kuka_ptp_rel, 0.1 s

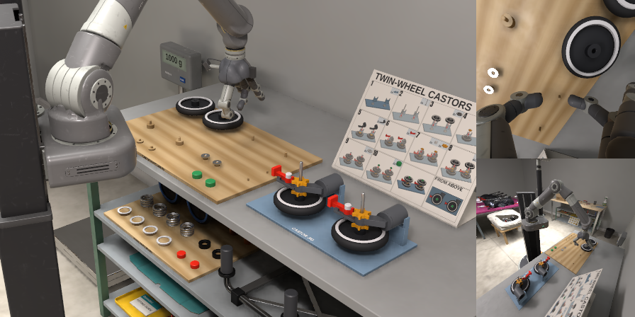R joints -40 42 -6 93 -8 52 -26, 545 357 102, 1 1 -100, 71 71 2, 42, tips 0 -34 158, 30 125 157, 0 32 160, -30 122 159. Torso joints 775. Base. Camera -78 -1482 907, 29 85 -44, 95 -32 0

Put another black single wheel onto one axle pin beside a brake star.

PTP_REL {A1 -1.59, A2 2.35, A3 0.20, A4 -3.72, A5 -1.00, A6 1.93, A7 0.64}
GRIP(42.6)
